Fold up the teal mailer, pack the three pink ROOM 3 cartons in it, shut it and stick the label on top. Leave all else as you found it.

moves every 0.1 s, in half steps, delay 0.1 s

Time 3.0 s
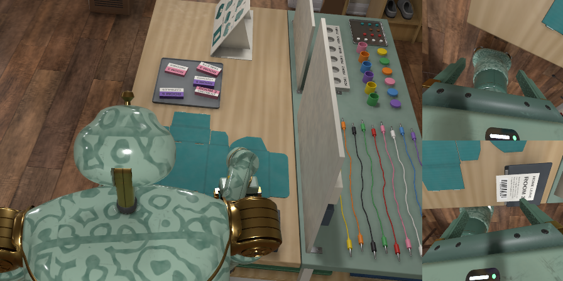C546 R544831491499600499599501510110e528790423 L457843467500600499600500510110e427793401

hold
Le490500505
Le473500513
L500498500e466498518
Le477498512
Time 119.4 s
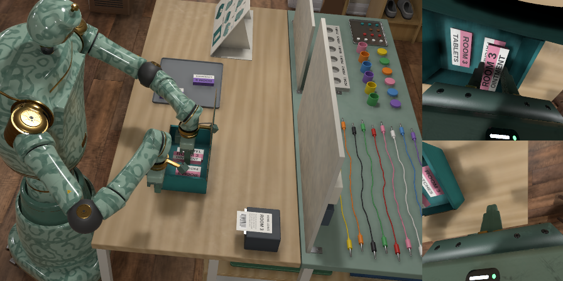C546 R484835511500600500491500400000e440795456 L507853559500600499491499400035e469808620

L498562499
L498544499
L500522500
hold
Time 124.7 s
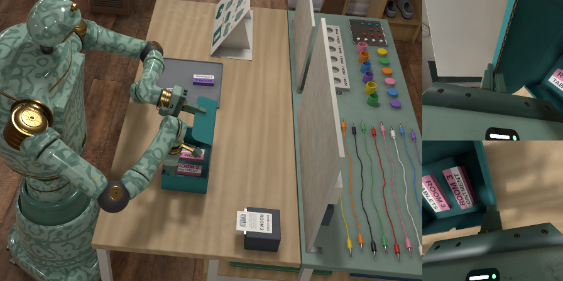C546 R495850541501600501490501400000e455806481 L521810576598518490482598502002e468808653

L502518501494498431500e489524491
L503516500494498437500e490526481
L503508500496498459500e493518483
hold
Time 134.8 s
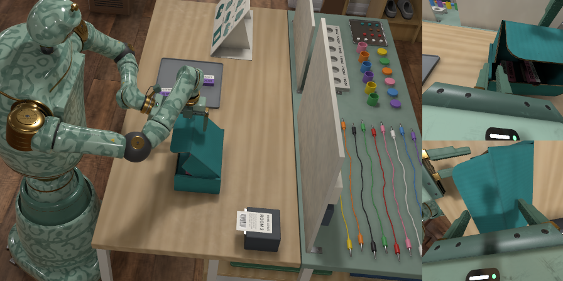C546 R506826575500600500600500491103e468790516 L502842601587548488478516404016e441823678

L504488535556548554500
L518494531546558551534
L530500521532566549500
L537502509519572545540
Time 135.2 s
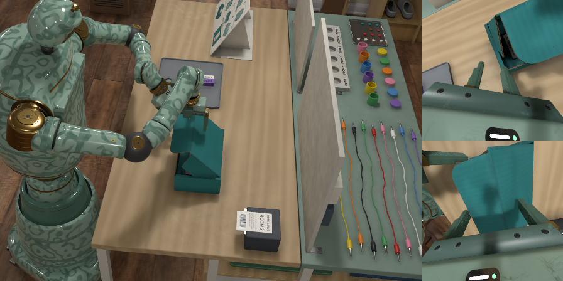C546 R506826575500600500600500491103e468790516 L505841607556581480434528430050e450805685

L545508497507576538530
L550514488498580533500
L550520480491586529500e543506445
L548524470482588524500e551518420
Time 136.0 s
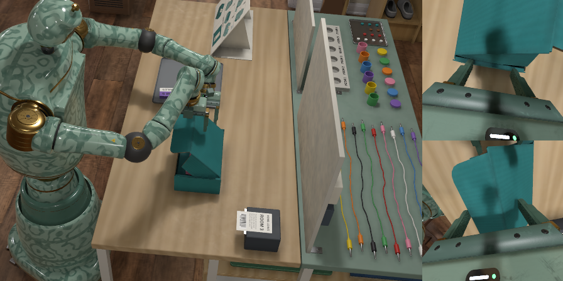C546 R506826575500600500600500491103e468790516 L520849600494586449401499510080e463803670

L500516497
L498516499
hold
hold
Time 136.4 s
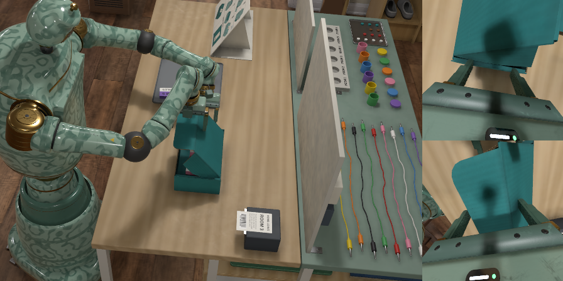C546 R506826575501600500600499491103e468790516 L520850600496586449400501510080e463805669

R491502498500498506500
R481506497502496510500
R476510497501496511500
R472514499501498511500
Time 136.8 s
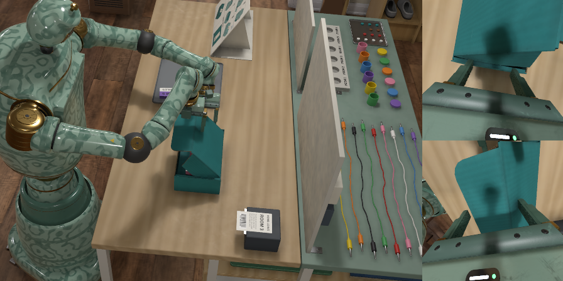C546 R504826574496600501600504493103e468790515 L520850600496586449400501510080e463805669

R472516502501500508500
R475518502500500506500
R485512502
hold
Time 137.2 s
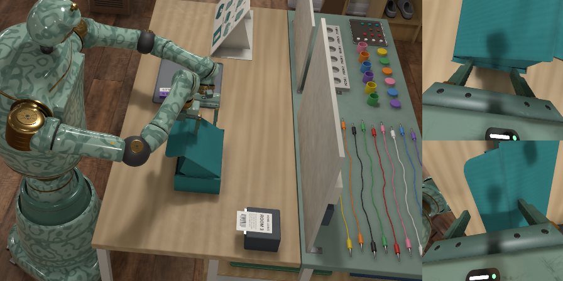C546 R498830574492600501599508493103e468791513 L520850600496586449400501510080e463805669

hold
R500502500500500503500
hold
R500500500
R501500498
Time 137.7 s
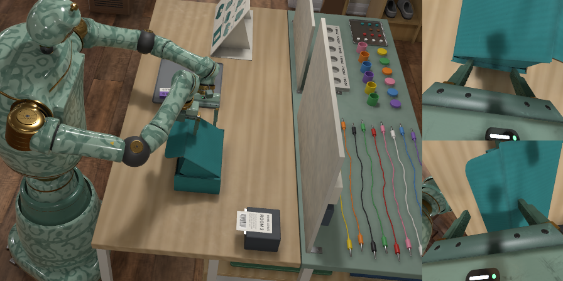C546 R498830575491600501599509493103e467792513 L520850600496586449400501510080e463805669

R508500499500500506500
R517500499501500508483
R521502497500500503500
R520506499500500494483
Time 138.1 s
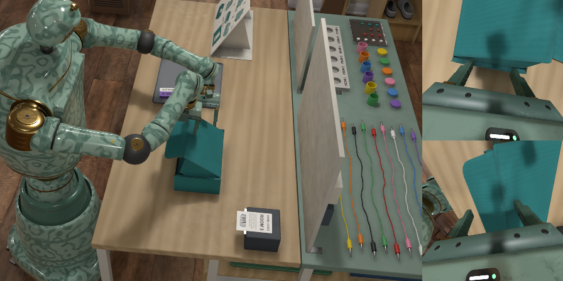C546 R500830574488599501599512493086e468791515 L520850600496586449400501510080e463805669

R522516496498500472500
R525522495497500452505e486550480
R531524495496500456500
R535522496498500475500
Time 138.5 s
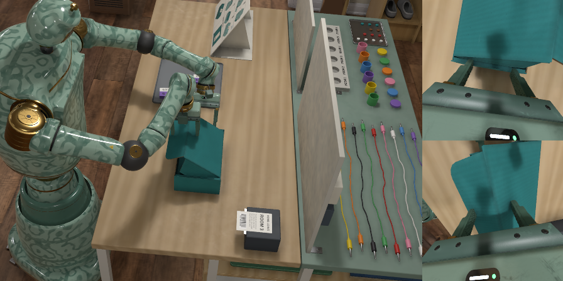C546 R505834574514599499599486493077e465798512 L520850600496586449400501510080e463805669

R535520496499500489500
R530518497499500492500
R521516497499500483500
R513514498498500475491
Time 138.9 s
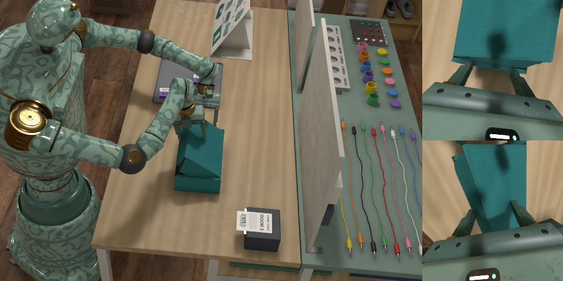C546 R511837573523597499597477493077e464802513 L520850600496586449400501510080e463805669

R506516500497500473500
R500518500495500475493
R496520499498500477500
R493520499499500483500
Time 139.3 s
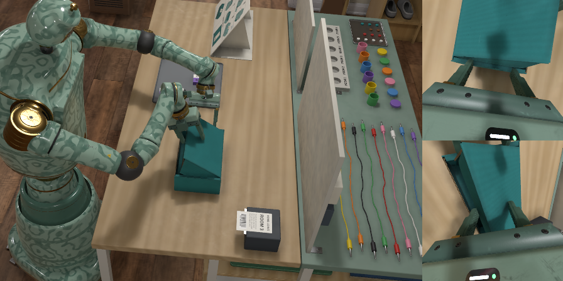C546 R511840574538592497592462494064e462806511 L520850600496586449400501509080e463805669

R497514497498500490500
R500508500498500496497
R501504498500500500509
hold
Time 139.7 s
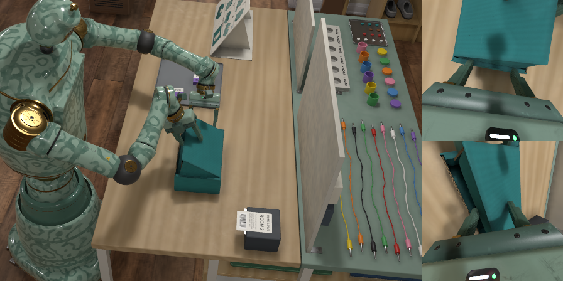C546 R510842574544590497589456494064e461809509 L520850600496586449400501509080e463805669

hold
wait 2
R496512499500502497500
R487520499500502497497
R476522500501500517508
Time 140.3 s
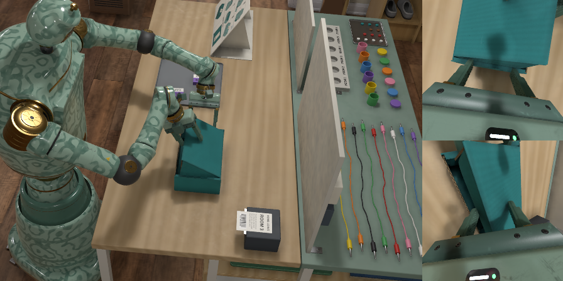C546 R510842574545589497589455493065e460809509 L520850600496586449400501509080e463805669

R466516502503500540517
R470516503503500545500
R479518503504500538505
R486520501504500532500
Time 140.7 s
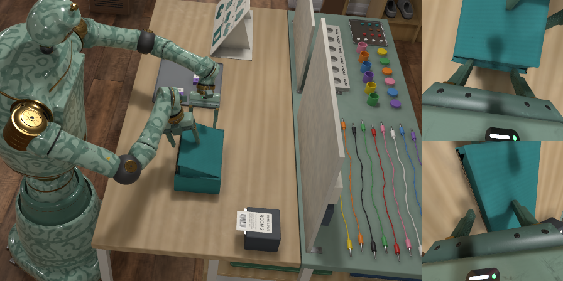C546 R504846574523597498597476493086e461809511 L520850600496586449400501510080e463805669

R492522501503500527500
R497524500501500520500
R497526500499500513500
R500518500
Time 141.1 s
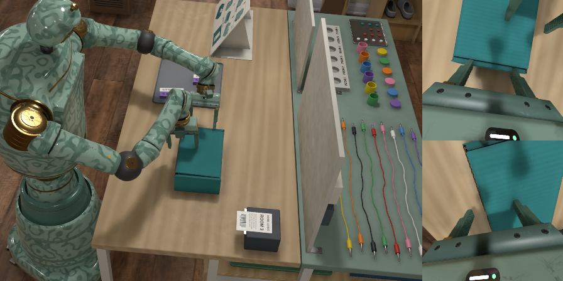C546 R502851574507600500600493493086e461808514 L520850600496586449400501510080e463805669

R500512500500500503500
hold
hold
R500476500 L508482512503498503500
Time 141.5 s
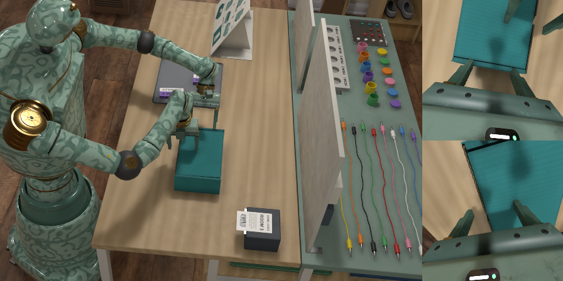C546 R502851574507600499599493493085e461808514 L520850600496586449400501510080e463805669

R501444496500500503462e515472495 L519452524506496502460
R511424478500500484500 L532432515520496499460
R518430452498500466500 L535438496534498498460
R533450417496500456500 L542442486542500497472
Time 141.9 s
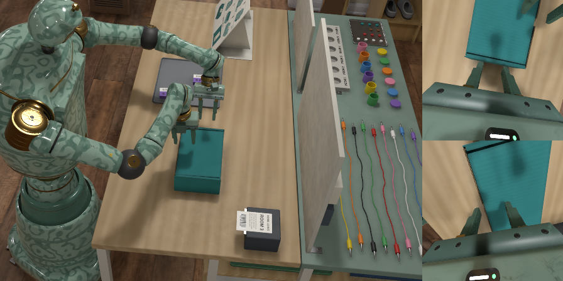C546 R504840571514599499599486493047e463804511 L525840603497590457400500508039e466799669

R545476393496500456500 L539450489541500496500
R549492389496500456500 L524466494527500497500
R546496389496500456500e447542412
R546498389495500454500e440536411
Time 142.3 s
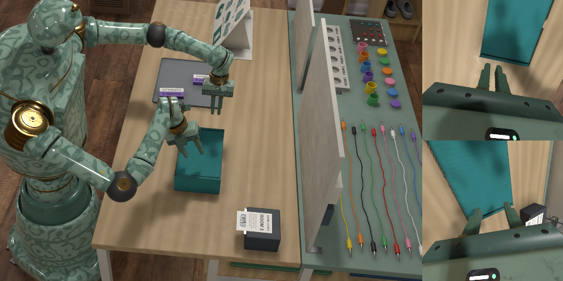C546 R514835549545589497589455493047e459807492 L531832601498598479400499508012e475787656

R548500390495500454500
R548498390495500454500
R546498392497500455500
R546498392497500455500 L500500500
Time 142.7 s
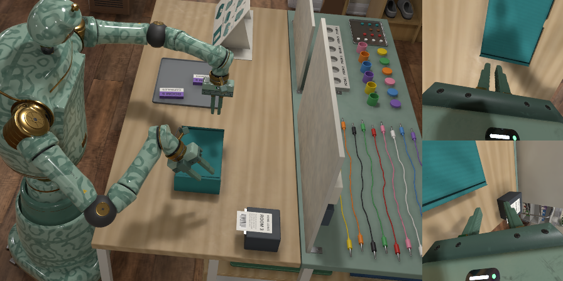C546 R526835523575566495566425495047e442812469 L531832601498598479400500508012e475786656

R548498390495500454500
R548498390495500454500
R544498398497500458500
R525498437497500473500
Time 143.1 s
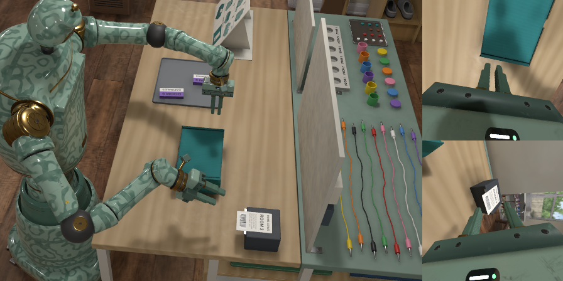C546 R536834500592539494539408497047e430811457 L531832601498598479400500508012e475786655

R508500478
R501500498501500498500
hold
hold
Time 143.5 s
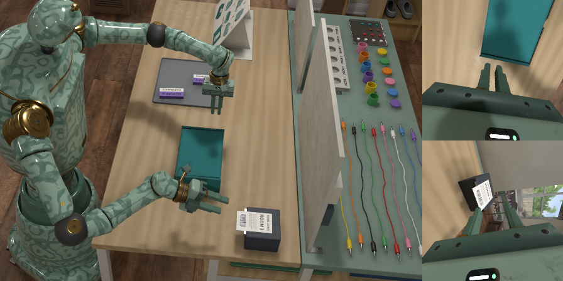C546 R537834497594535494535406498047e428812456 L531832601498598479400500508012e475786655

hold
hold
hold
R500500500 L499498502
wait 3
R507532501
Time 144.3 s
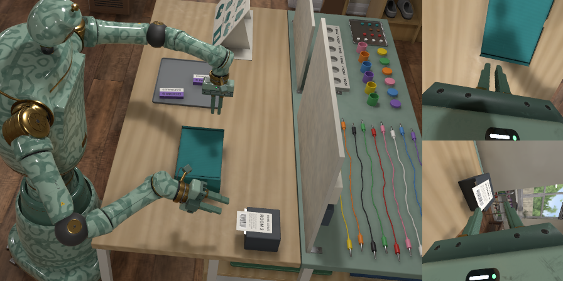C546 R537835497593535494535406498047e429812456 L531832601498598479400500508012e475786656

R516564500500500497500
R527568500
R534550498 L500500500
R540528497e529502525
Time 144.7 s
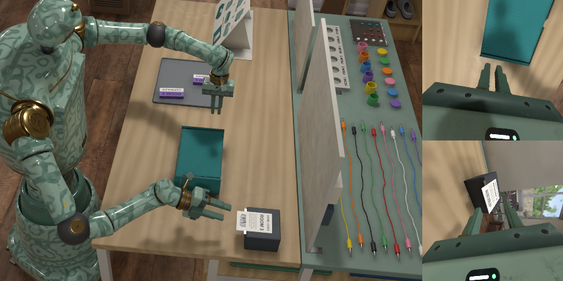C546 R542846497594534494534406498047e431817462 L531832601498598479400500508012e475786656

R542510497
R541502496
R532500496
R518498500
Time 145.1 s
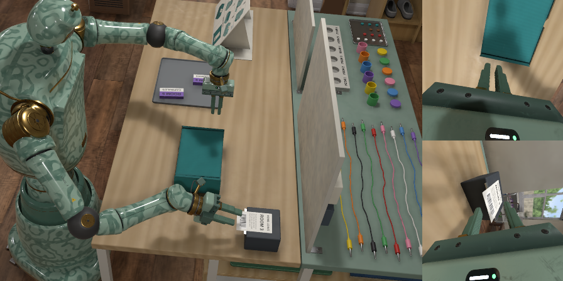C546 R551849497594534494534406498047e437816467 L531832601498598479400500508012e475786655

hold
hold
R498498499500500500460
R498498499500500500460
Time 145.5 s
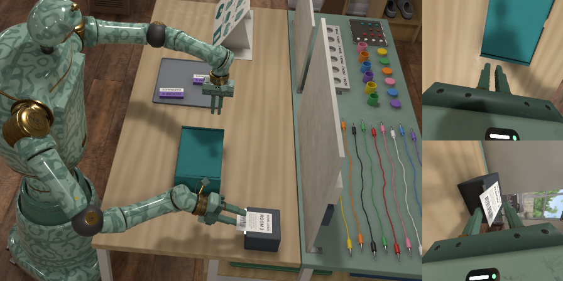C546 R552849497594534494534406498047e437816467 L531832601498598479400500508012e475786655

R498498499500500500460
R500498500500500500486
hold
R500498500
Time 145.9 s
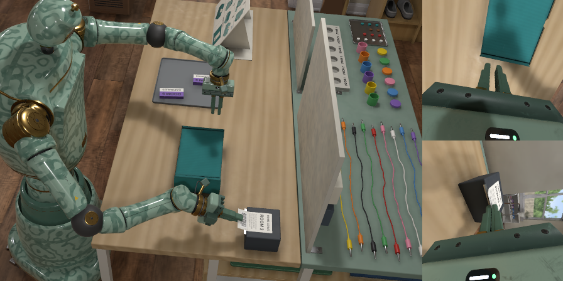C546 R552849497594534494534406498000e438816467 L531832601498598479400500508012e475786655

hold
hold
hold
hold
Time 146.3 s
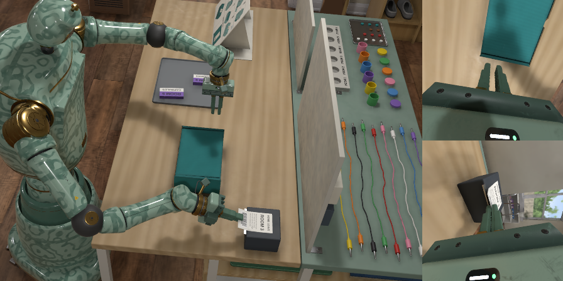C546 R552849497594534494534406498000e438816467 L531832601498598479400500508012e475786655

R500488500
R503476500
R504466501
R504462501
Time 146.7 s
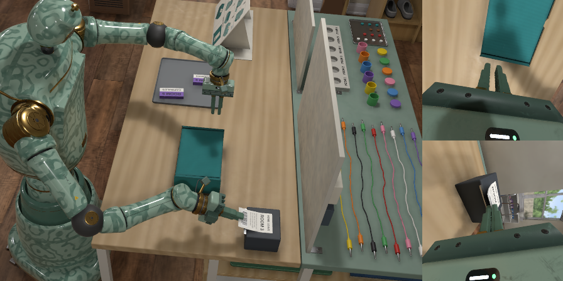C546 R553846497594534494534406498000e438814466 L531832601498598479400500508012e475786655

R504456498
R501450498
R494444500
R485440508
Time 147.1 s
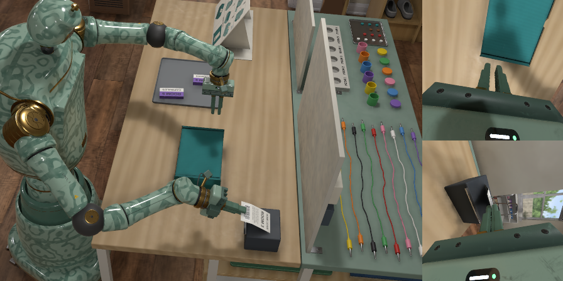C546 R554836497594534494534406498000e439810463 L531832601498598479400500508012e475786655

R471440536
R458440570
R451452590e512508516
R447464597e518516529
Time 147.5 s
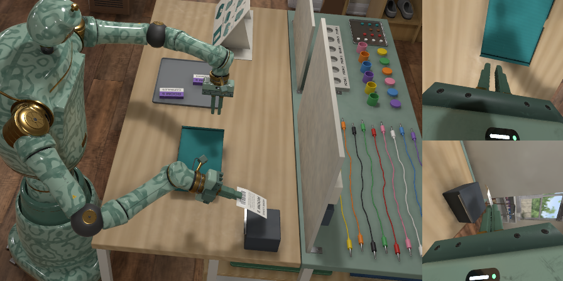C546 R547824506594534494534406498000e440809463 L531832601498598479400500508012e475786655

R447480600500502500500e519528543
R442490606e518540555
R441496608e517544565
R442500606e515546571
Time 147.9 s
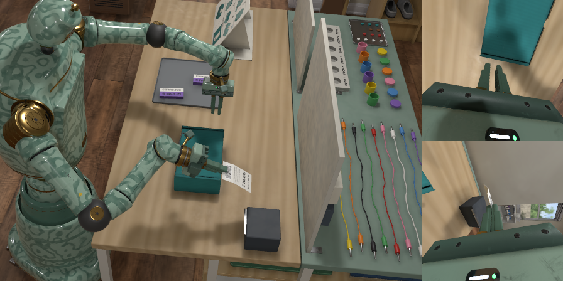C546 R535820528594534493534406498000e443816474 L531832601498598479400500508012e475786655

R442502606e513546580
R442506606e509546587
R443514605e500542588
R449526596e492538583
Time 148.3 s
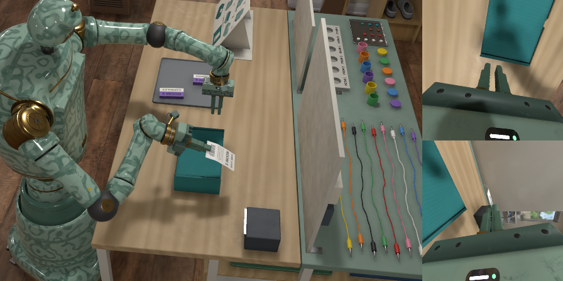C546 R522821550594534493534406498000e445826492 L531832601498598479400500508012e475786655

R450542591e486536578
R455550583e483532568
R471534552
hold
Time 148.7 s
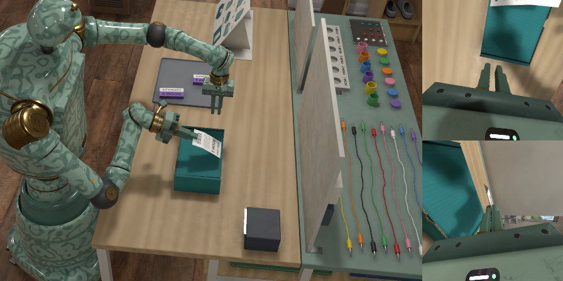C546 R513828566594534493534406498000e442831504 L531832601498598479400500508012e475786655

hold
hold
hold
hold
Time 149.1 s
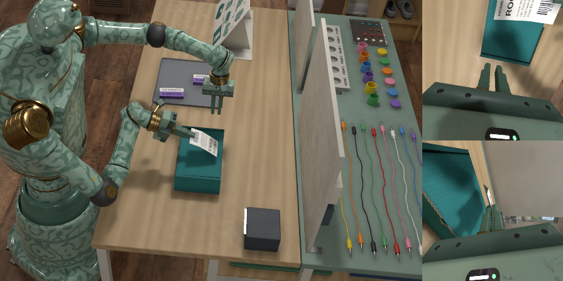C546 R512830569594534493534406498000e442832506 L531832601498598479400500508012e475786655

R500518500 L497506470
R499538502 L495512442
R494546500 L494516428
R489542501 L494516428
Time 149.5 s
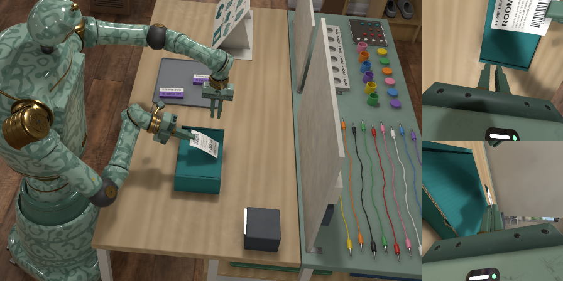C546 R512835569594534493534406498000e440833505 L531834593498598479400499508012e476787648

R485538502 L494514431
R486534501 L494516431
R487528499 L493520435
R489522501 L493524441
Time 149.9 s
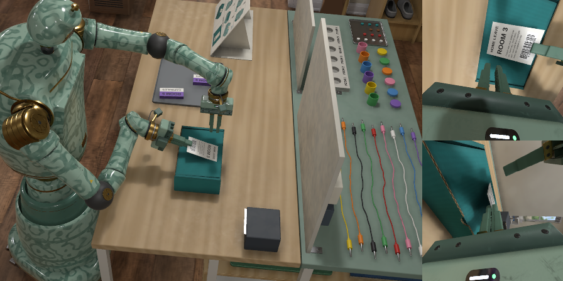C546 R509842569594534493534406498000e438835504 L530837580498598479400499508012e477788639

R493510502 L495528451
R497504500 L494534458
L495536469
L497534479
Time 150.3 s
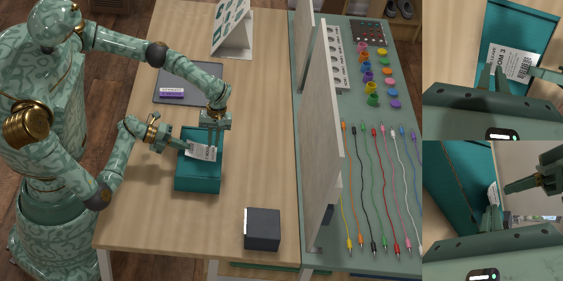C546 R508845569594534493534406498000e437836504 L529844568498598479400499508012e477792628

L498530490
R499498502500500500514 L498526496
Re507494495 L500516500
hold
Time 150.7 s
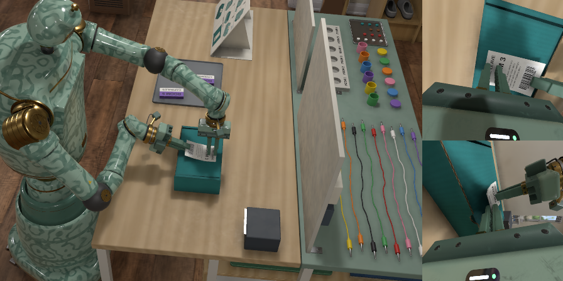C546 R508845569594534493534406498014e437835503 L529849566498598479400500508012e476793626

hold
R496500499500500500500
R467492501
R442486500 L500510500
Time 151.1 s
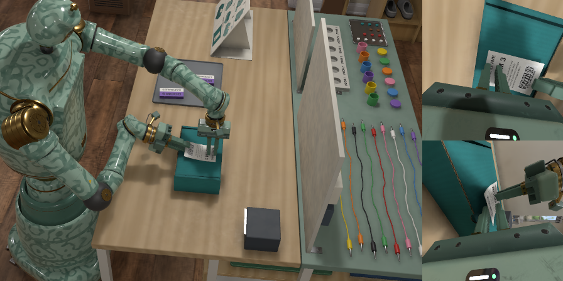C546 R506845569594534493534406498014e436836503 L529849566499598479400500508011e476793626

R446484477 L497496500
R462484449 L489482501
R470484437 L463480503
R470484437e479492436 L439490506
